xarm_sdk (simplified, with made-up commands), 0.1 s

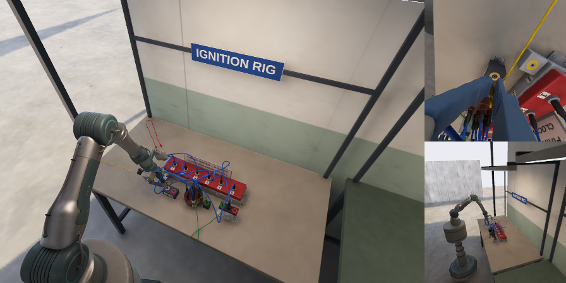R 571 -132 93, 2 -35 -94, 98 -18 8, 8. Base. Camera -141 -449 1179, 70 5 -71, 9 -100 2
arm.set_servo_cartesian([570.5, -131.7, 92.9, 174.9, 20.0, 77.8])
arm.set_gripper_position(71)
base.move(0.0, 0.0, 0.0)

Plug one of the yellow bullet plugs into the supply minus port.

arm.set_servo_cartesian([572.8, -139.1, 90.4, 174.8, 20.3, 77.7])
arm.set_gripper_position(0)
base.move(0.0, 0.1, 0.0)
